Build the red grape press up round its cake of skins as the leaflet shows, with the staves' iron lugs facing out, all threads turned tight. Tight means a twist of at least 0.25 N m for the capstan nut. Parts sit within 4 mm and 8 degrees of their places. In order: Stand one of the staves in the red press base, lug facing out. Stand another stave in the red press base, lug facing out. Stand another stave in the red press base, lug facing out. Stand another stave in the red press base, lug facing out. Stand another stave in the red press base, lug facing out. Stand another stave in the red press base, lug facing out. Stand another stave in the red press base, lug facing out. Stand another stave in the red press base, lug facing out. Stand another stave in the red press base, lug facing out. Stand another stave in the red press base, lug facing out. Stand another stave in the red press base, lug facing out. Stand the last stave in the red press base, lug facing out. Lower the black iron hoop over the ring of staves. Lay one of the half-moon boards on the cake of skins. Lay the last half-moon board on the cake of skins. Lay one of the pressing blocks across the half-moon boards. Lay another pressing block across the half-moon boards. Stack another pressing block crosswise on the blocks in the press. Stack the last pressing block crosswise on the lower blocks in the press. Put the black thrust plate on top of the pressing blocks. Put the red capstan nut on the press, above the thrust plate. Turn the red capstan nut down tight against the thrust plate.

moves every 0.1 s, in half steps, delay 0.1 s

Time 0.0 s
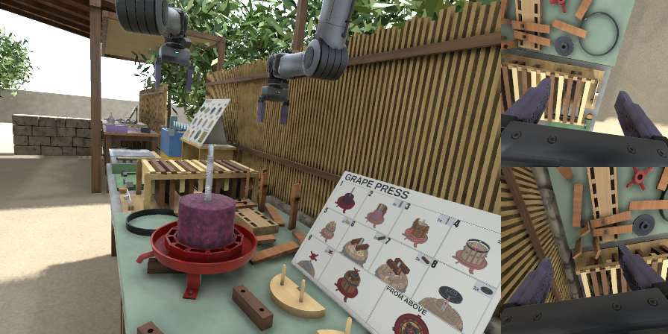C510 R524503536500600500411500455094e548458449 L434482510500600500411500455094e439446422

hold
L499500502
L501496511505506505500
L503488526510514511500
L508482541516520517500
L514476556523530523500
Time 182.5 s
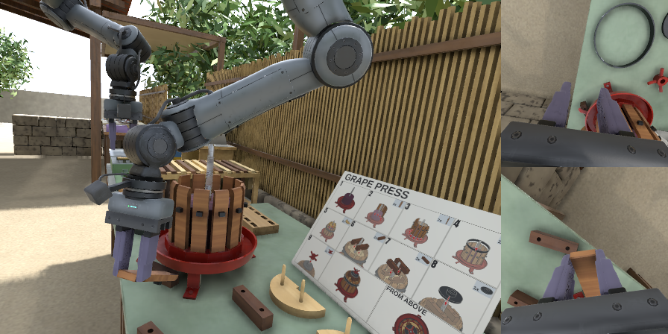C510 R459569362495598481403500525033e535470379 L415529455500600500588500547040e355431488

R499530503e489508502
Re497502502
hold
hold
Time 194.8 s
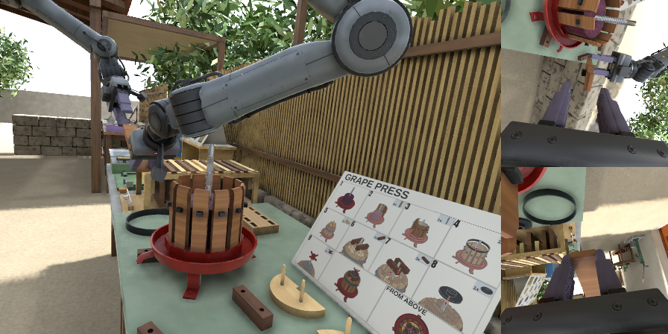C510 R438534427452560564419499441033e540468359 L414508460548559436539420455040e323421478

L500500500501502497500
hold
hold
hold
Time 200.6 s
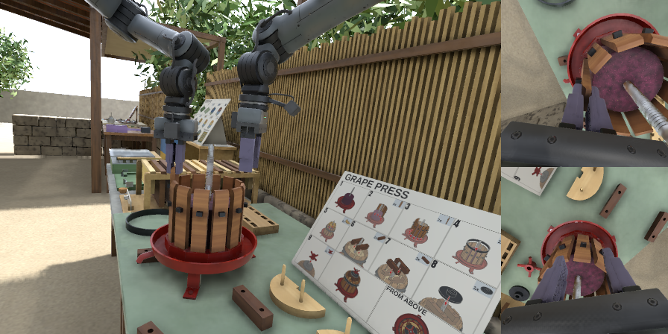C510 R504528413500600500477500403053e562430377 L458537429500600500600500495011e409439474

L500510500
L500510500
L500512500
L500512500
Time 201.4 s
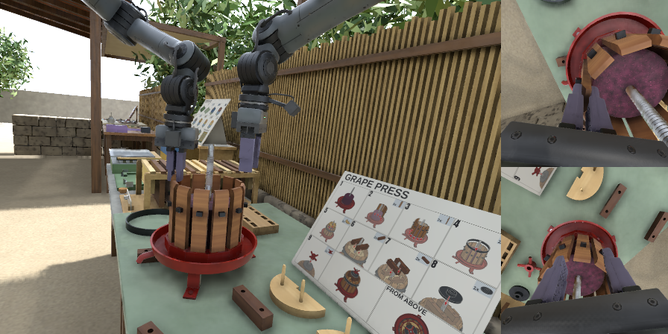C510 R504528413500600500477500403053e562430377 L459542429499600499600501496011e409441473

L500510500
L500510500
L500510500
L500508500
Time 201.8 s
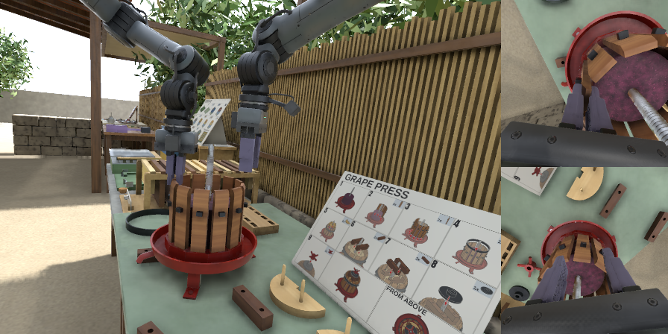C510 R504528413500600500477500403053e562430377 L459545429499600499600501496011e409443472

L500500500
hold
hold
hold
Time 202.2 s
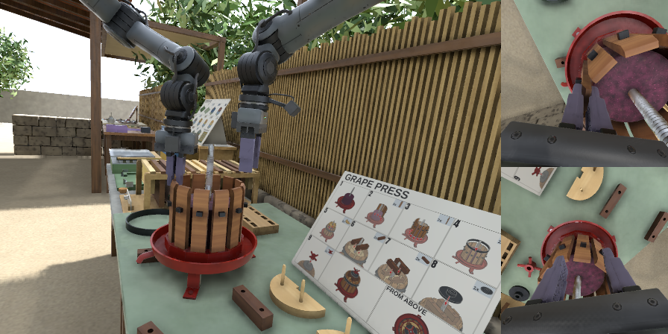C510 R504528413500600500477500403053e562430377 L459545429500600499600500496011e409443472

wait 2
R500500500500500500507 L500500500500500500540
L500500500500500500540
L500500500500500500540
L500500500500500500540
L500500500500500500527
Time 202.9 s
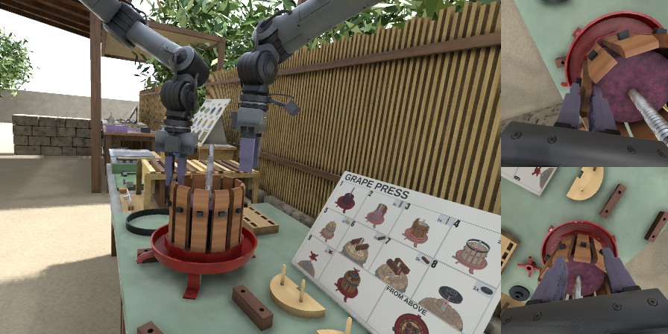C510 R504528413500600500477500403053e562430377 L459545429499600499600501496025e409443472

hold
hold
R506502513 L500486500
R515506533 L500466500
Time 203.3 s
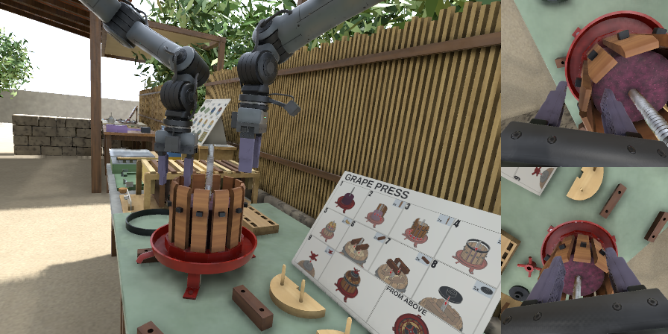C510 R504528413500600500477500403060e562430377 L459545429499600499600501496051e409443472

R527510559500502500500 L488456515500492500500
R539514583500504500500 L470462537500480500500
R532520599500504500500 L452480558500470500500
R520524602500504500500 L443502570500466500500
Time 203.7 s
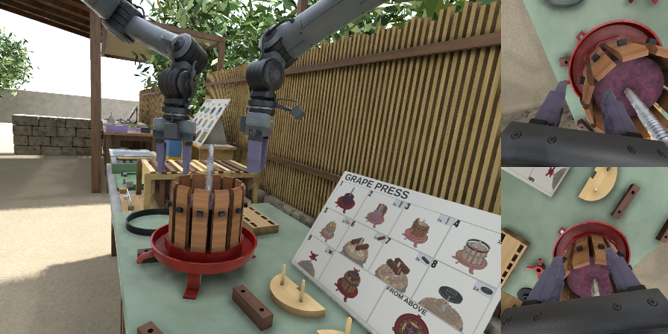C510 R509530422500600499476499403060e561430382 L457538431500600499600500501052e404439477

R499526599500504500500e468514574 L438516576500464500500
R483530596502506499500e458518581 L438520576500460500500
R465532596502506499500 L436522577501458502500
R454534589500504500500 L438522576501458502500
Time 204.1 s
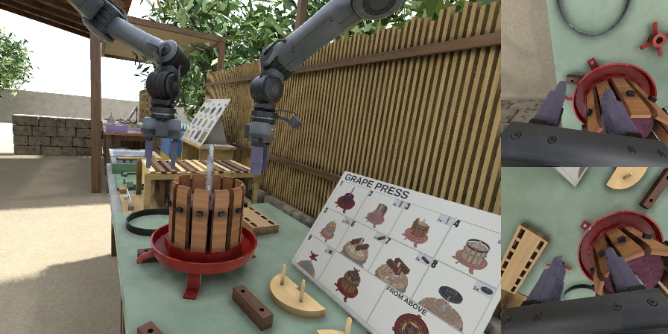C510 R511536447500600499472499404060e554434398 L442539449500600500595500532052e386438484

R445534583500504500500 L438522576500458500500e420494510
R437534578502506499500 L438524576500458500500e422492506
R428532572502506499500 L438524576502458499500e426494501
R421532562500504500500 L439524575502458499500
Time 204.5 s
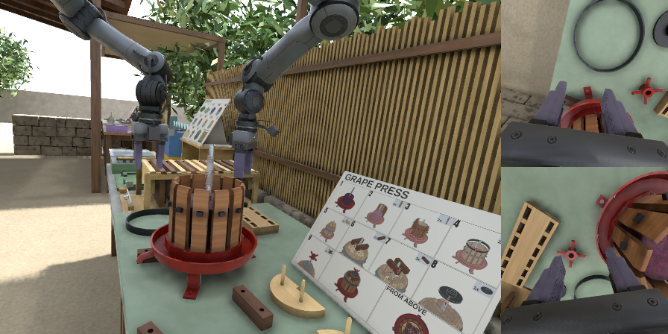C510 R499544466500600499468499405060e538440415 L428544466499600500580501561052e368437486

R413530546500504500500 L438522576500460500500
R405526527502504499500 L439522577500462500500
R399524510502504499500 L438524576500464500500
R397520497500504500500 L439524575500466500500
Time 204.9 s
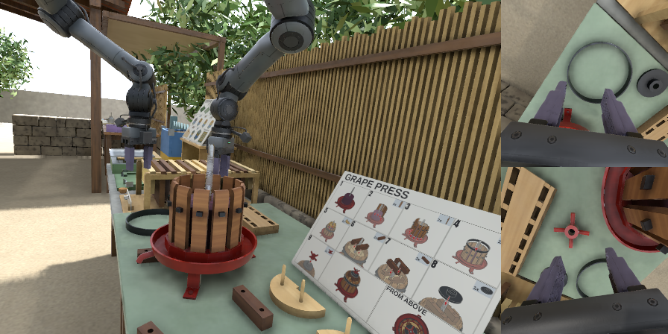C510 R479550477500600499465499406060e519446426 L415549483500600500557500582052e354437485

R414514490 L449518563502474499500
R440508492502502499500 L465512545502482499500
R468506495 L482508524500490500500e496496501
R489502498
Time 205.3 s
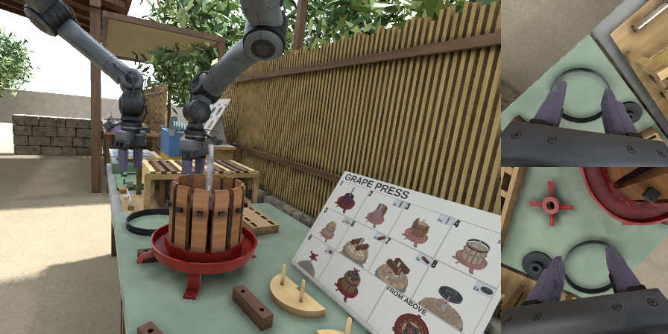C510 R460554476500600499463500407060e506451430 L403553497500600500539500592052e347437483

hold
hold
hold
hold
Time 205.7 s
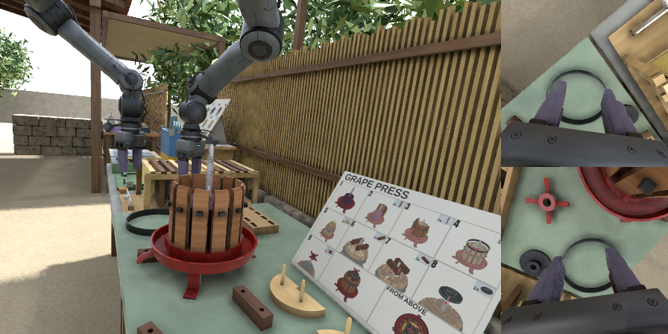C510 R459554475501600500463500407060e505451430 L403554498500600500537500593052e347437484

hold
R503500501
hold
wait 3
R500510500e501504504 L500510500e498508501
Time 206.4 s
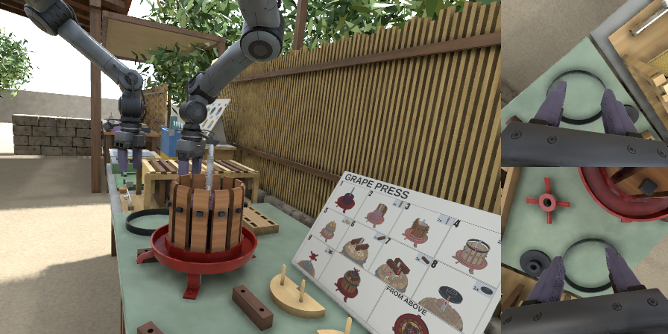C510 R459554476500600500463500407060e505451430 L403554498500600500537500593052e347437484

R500524500e501520504 L500524500e498524501
R500538500e500538500 L499538498e499538498
R500548500e496544498 L500548500e502546499
R500552500e496544498 L500552500e503546498
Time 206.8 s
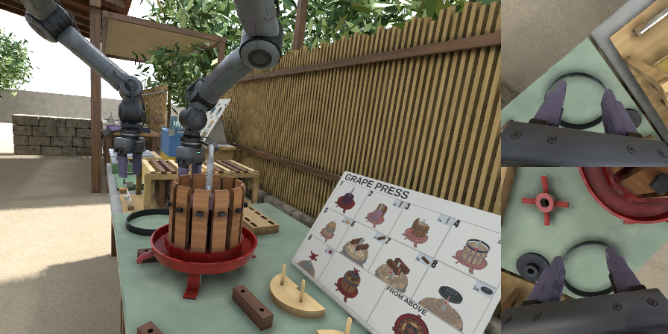C510 R459561476500600500463500407060e505456430 L402560498500600500537500593052e347442484

R499544498e499540498 L500544500e500542500
R498538501e500540500 L500540500e500540500
R498538501e503540501 L500538500e498540501
R500542500e503542501 L500540500e498540501
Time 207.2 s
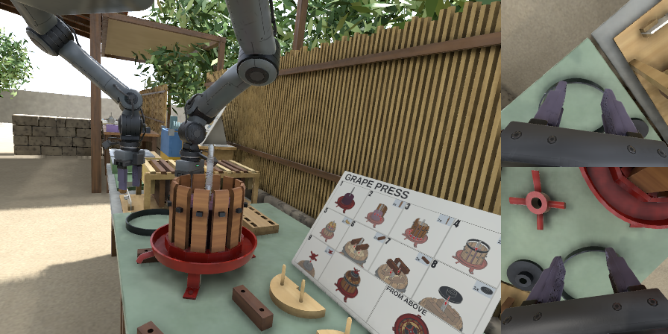C510 R459571476500600500463500407060e504465430 L402571498500600500537500593052e348452484

R500540500e503542501 L500540500e497540499
R500530500e507538500 L500530500e496536501
R500514500 L500514500
hold
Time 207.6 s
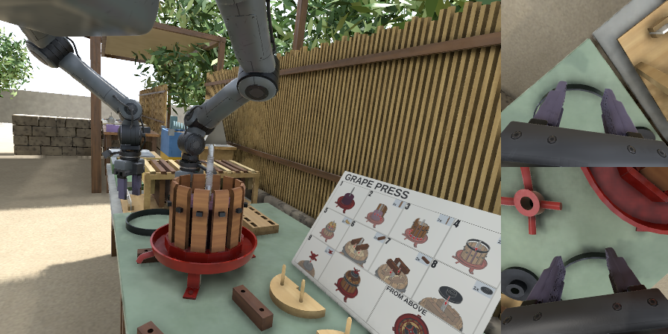C510 R459578475500600500463500407060e505474430 L402578498500600500537500593052e347461484

hold
hold
hold
R498514501 L502514499500500500508
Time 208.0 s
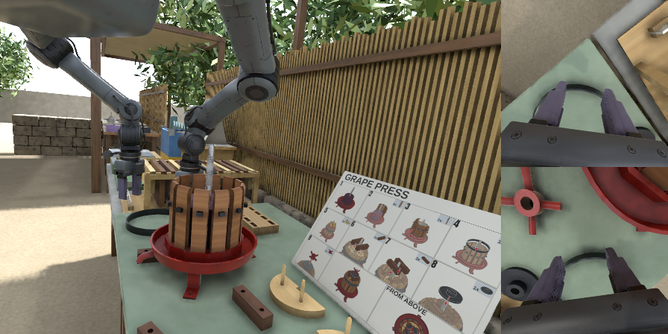C510 R459578476500600500463500407060e505475430 L402578498500600500537500593052e347461484

R495528503 L504530499
R489542502501500502500 L508544497
R487552502 L508554497
R492554503 L505554497
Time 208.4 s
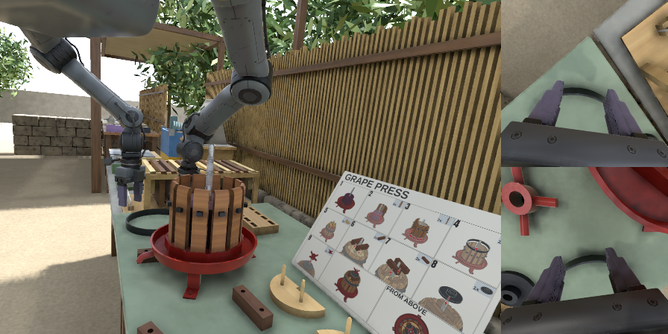C510 R458585476500600500463500407060e501477430 L404585498500600500537500593060e350465483

R494548502 L503548498
R492536503 L508536497
R491524504 L512524497
R489512505 L512512497
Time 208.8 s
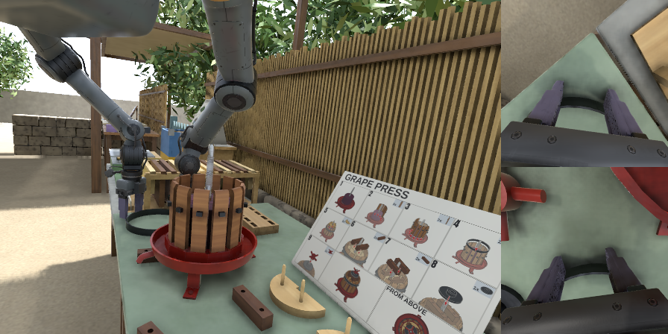C510 R456594476500600500463500407060e492482428 L405594497500600500537500593060e355471481

R489504505 L511504498
hold
R489500502499500503500
hold
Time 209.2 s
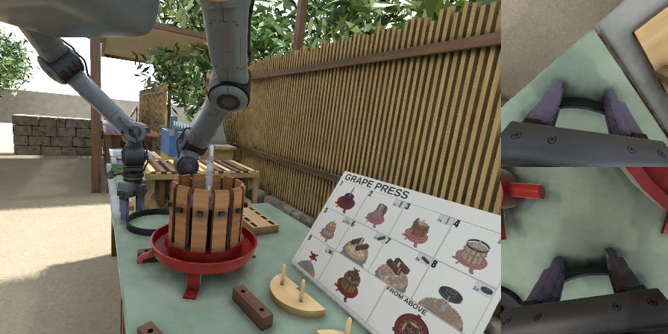C510 R455596477501600500463500407060e489482428 L406596497499600500537500593060e357472480

hold
R485500503 L516500494
R482498505 L519498492
R480486506 L519486492
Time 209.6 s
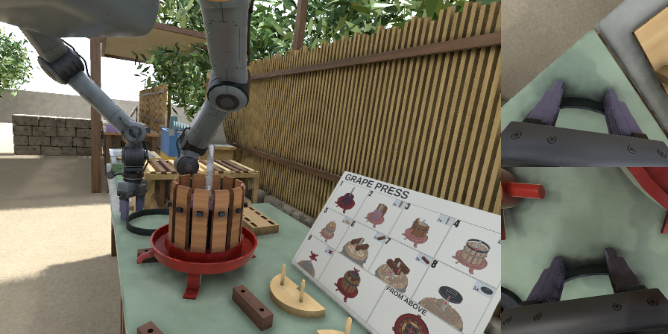C510 R455596477501600499462500407060e488482428 L406596497499600500537500593060e357472480

R480468506 L520468491
R480446506 L521448495
R481434508 L521436495e480462516
R480440509 L521442495
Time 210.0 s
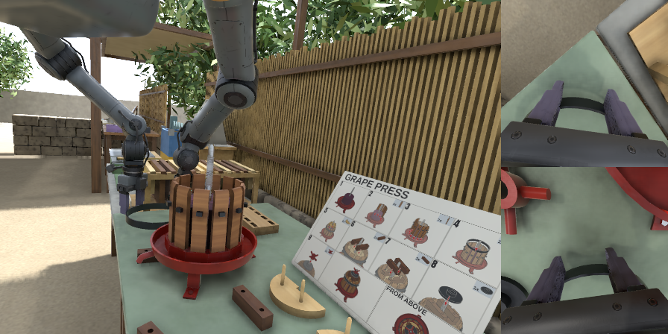C510 R455589477501600499463500407060e493480429 L405588496498600501537500593060e355469482

R480456506 L520458494
R479474505 L519476492
hold
hold
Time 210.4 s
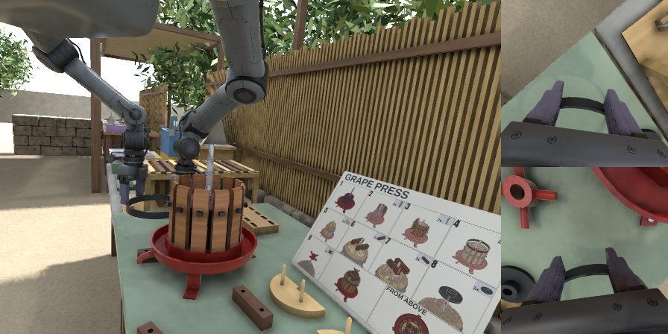C510 R455582477501600499463500407060e499477431 L405582496498600501537500593060e351464484

hold
R480490506e496490505 L520492494
R480480506e496480505 L520482494e503486501
R480466509e495472503 L519470497e503472501
R480456509e497462502 L519458497e503462501
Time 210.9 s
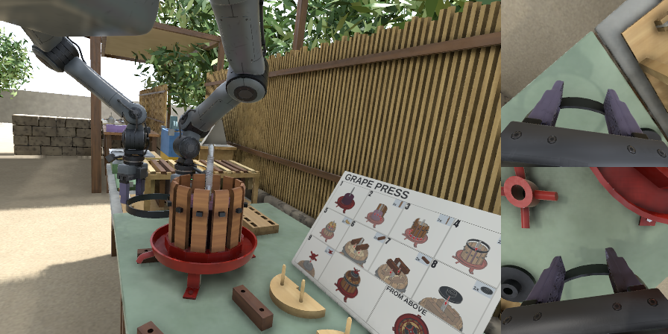C510 R455580477501600499463500407060e499475431 L405580496498600501537500593060e351463484

R480446506e499456503 L520448494e499456503
R480444506e501456502 L520444494e499454503
R480450506e498458501 L520450494e501458502
R480454506e497458502 L520456494e503462501
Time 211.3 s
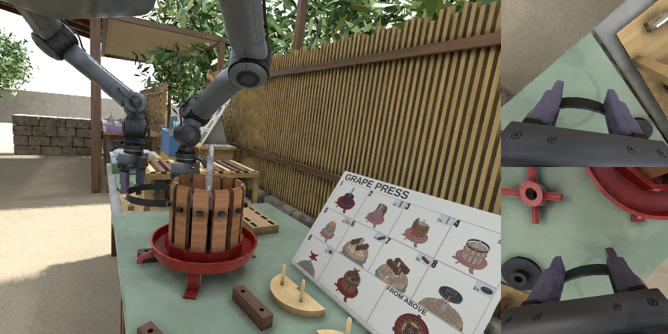C510 R455570477501600499463500407060e499466431 L405570496498600501537500593060e351453484

R480454506e494460502 L520458494e503462501
R478454507e494460502 L520458494e503460501
R478454507e494460502 L520458494e503462501
R480454506e497460502 L520456494e503460501
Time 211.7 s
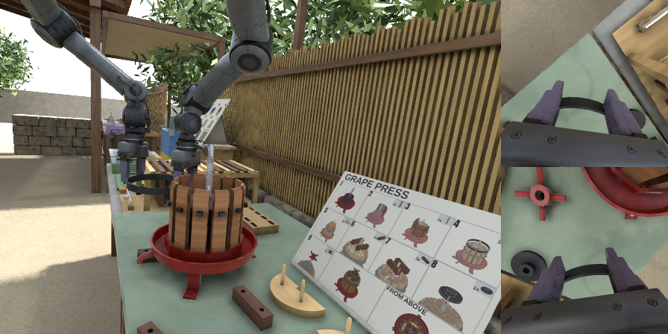C510 R456561477501600499463500407060e499457431 L405561497498600501537500593060e351444484

R480456506e496460501 L520458494e503462501
R480454506e496460501 L520458494e503462501
R480454506e496460501 L520456494e503460501
R480458506e494460502 L520458494e504462499
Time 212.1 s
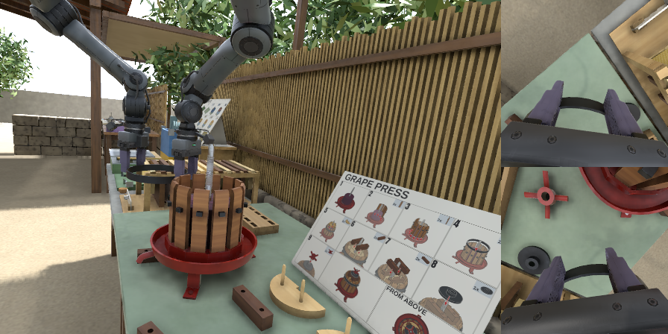C510 R456553477501600499463500407060e500448431 L405552496498600501537500593060e351436484

R480466506e488464501 L520468494e509466499
R478478507e490478499 L520482494
hold
R479494505 L519496492
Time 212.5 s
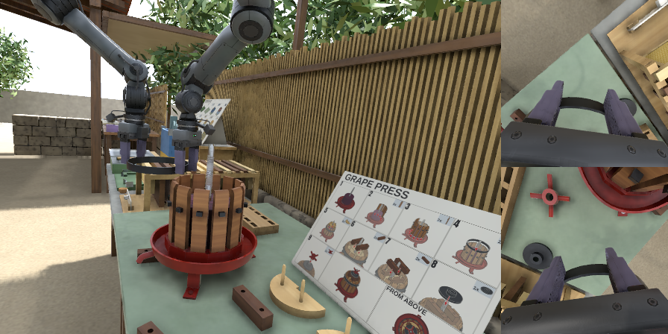C510 R456547477501600499463500407060e498441431 L406546497498600501537500593060e352429484

hold
hold
R489478498 L529480485
R496464486 L537466475
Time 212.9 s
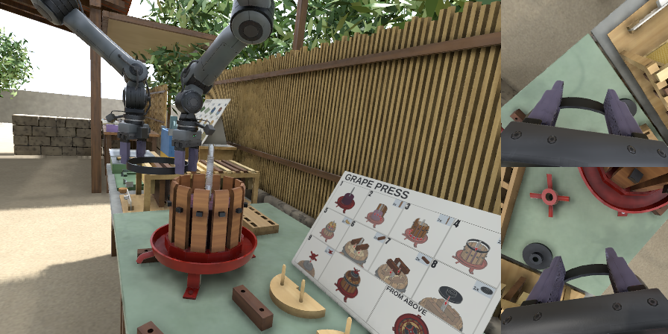C510 R456547477501600499463500407060e499441431 L405547496498600501537500593060e352429484

R505452479 L545454467
R508444473 L548446460
R512438471 L551440458
R513438469 L553438457
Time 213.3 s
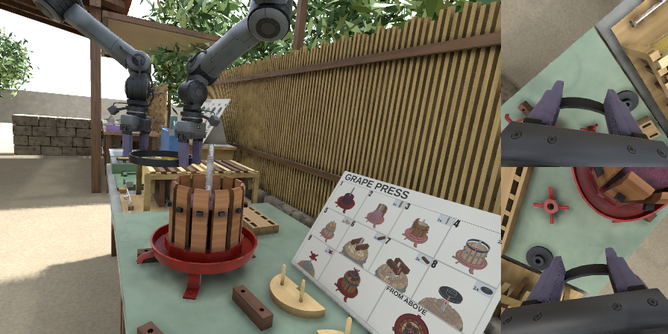C510 R459540472502600499463500407060e510439429 L409540492498600501537500593060e351426485

R513436469e555458496 L552436455
R515434468e554438505 L554434454
R518432466e554426505 L557434452
R519434461e553416503 L559436448
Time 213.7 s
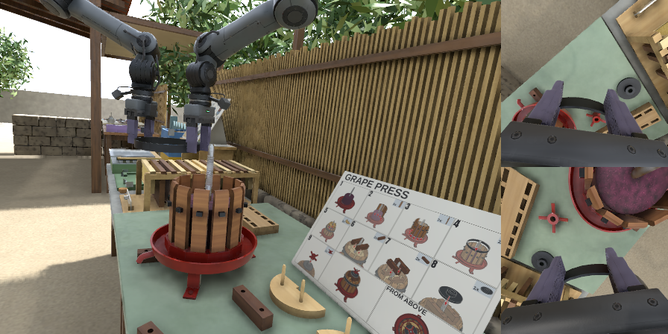C510 R467526463502600499463500407060e524430427 L417525482498600501537500593060e354423487

R523438456e552424492 L563438443e552468516
R528444452e555448475 L567444438e571446520
R532454447 L571456433e582452515
R534466443 L573466429e588464506
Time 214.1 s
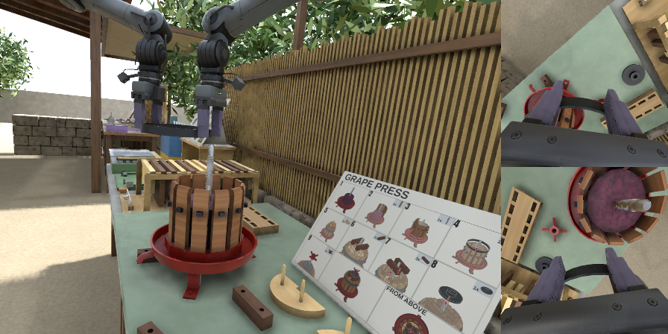C510 R477514452502600500463500407060e536415424 L427513472498600501537500593060e364415490

R536478439 L574476427e590476497
R536486439 L576486427e587494490
R538496438 L578496426e593496484
R538504438 L577502424e594494478
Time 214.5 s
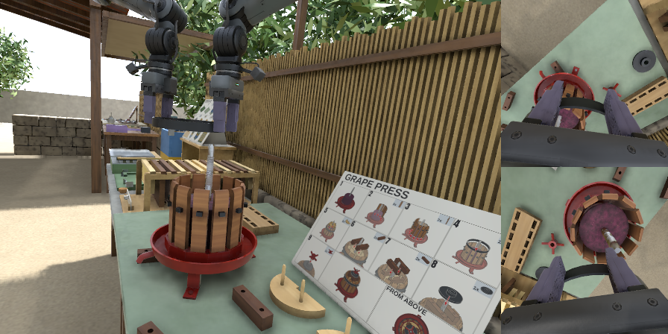C510 R489509438502600500462500407060e549412411 L439509458497600501537500593060e382410490

R536510442 L575510428e591504470
R532522447 L571522433
R521542457e523526434 L562542442
R510560469 L552560455
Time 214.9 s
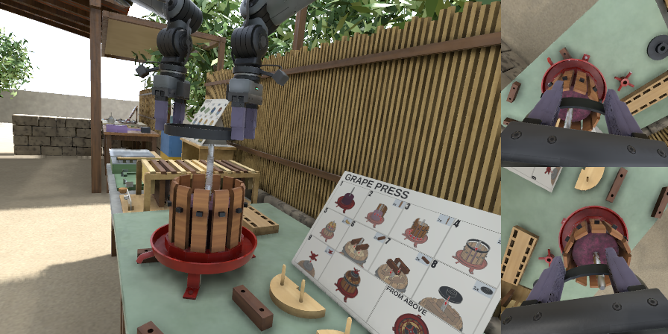C510 R501513424502600499462500407060e559412395 L451513444497600501538501593060e401412484

R498574487 L539572472e522558471
R487576499 L528574484e505562475
R480562506 L520562491e501546480
R480544506 L519542492e504528485
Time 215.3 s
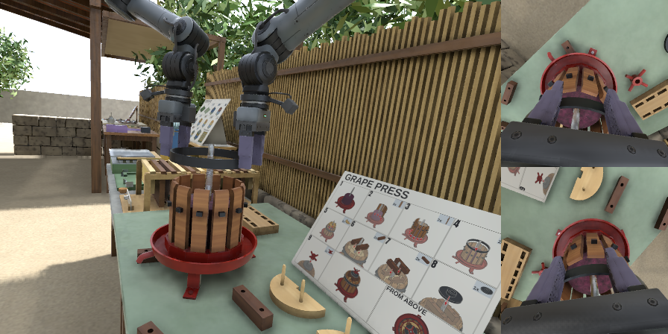C510 R505529419502600499462500407060e559420388 L455529439497600500538501593060e406425478

R481522508 L522520493e504512492
hold
R481494508
hold
